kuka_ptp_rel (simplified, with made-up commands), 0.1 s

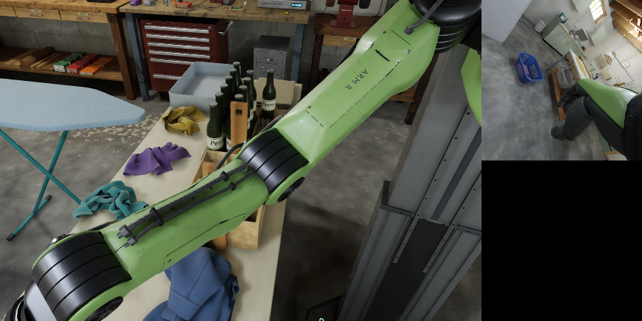R joints 43 31 55 -62 6, 650 -537 316, -5 -32 -95, 90 -43 10, 42, tips 15 18 124, 24 75 125, 6 75 125, -10 40 66. Torso joints 931. Base. Camera 662 -239 773, -73 -31 -61, -39 92 1

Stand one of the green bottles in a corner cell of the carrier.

PTP_REL {A1 0.02, A2 -0.06, A3 0.03, A4 -0.05, A5 -0.03}
GRIP(41.9)
SET_base({forward -17.2, left 0.5, turn_left -3.61})
